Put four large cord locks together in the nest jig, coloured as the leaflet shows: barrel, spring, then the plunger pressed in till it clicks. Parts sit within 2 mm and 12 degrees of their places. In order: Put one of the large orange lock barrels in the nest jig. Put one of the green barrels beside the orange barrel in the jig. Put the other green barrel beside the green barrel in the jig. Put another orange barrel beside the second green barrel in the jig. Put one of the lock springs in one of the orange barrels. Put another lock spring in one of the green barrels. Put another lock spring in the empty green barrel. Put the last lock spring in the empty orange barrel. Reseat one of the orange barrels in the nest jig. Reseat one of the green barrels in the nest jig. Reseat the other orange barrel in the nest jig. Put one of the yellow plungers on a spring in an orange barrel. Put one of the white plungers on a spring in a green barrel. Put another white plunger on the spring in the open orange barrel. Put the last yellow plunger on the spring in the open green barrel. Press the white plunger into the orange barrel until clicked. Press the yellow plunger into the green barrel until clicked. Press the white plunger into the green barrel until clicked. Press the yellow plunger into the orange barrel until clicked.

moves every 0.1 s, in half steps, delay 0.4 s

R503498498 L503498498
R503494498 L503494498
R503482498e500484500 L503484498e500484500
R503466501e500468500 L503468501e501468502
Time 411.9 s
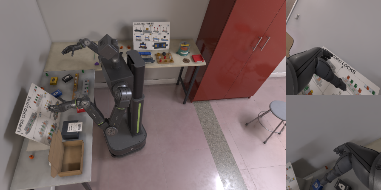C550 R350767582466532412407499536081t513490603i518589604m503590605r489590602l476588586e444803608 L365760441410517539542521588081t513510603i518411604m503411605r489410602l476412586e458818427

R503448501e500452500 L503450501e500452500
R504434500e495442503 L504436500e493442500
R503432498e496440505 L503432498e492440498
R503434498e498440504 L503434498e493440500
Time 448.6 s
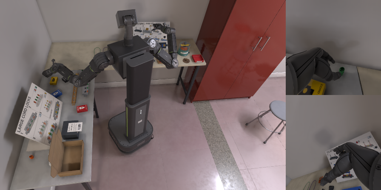C550 R540738659407532518518499598081t513490603i518589604m503590605r489590602l476588586e582774571 L294816568459575552578500562019t513483604i513439605m506463562r492466555l482467550e389780514

L495512508t500495500i500505500
hold
L499500498t500496500i500505500
Lt500496500i500505500
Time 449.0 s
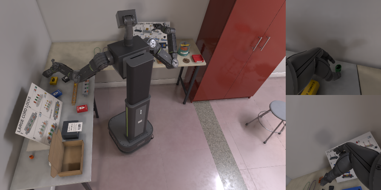C550 R540738659407532518518499598081t513490603i518589604m503590605r489590602l476588586e582774571 L291822572459579546574500567019t513483604i513439605m506463562r492466555l482467550e387776523

Lt500496500i500505500
L502500499t499496500i500505500
Lt499496500i500505500
Lt500496500i501505500
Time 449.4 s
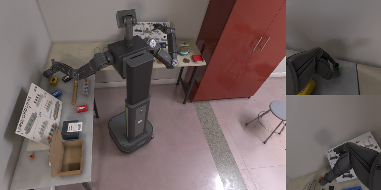C550 R540738659407532518518499598081t513490603i518589604m503590605r489590602l476588586e582774571 L290824573458580544573500568011t513478604i513444605m506463562r492466555l482467550e386774527

Lt500498499i500503499
Lt501496498i501505498m500500499r500500498l501500498
Lm500500497
Lt501493499i501506499r500500497
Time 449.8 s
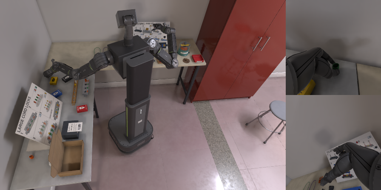C550 R540738659407532518518499598081t513490603i518589604m503590605r489590602l476588586e582774571 L290824573458580544573500568005t513474605i513449606m506463562r492466555l482467550e386774527

L501496497t500494499i500504499m500500497l500500498
L501492497
L501482497
L500466500i501505499m500500499r500499499l500499499
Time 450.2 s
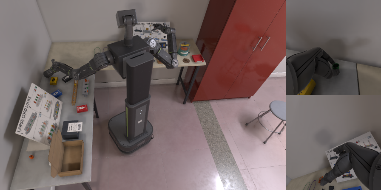C550 R540738659407532518518499598081t513490603i518589604m503590605r489590602l476588586e582774571 L291824573458580544573500569004t513474604i513451605m506463561r492466554l482467549e386774527

L500436500
L502404499
L501388497
L501390497
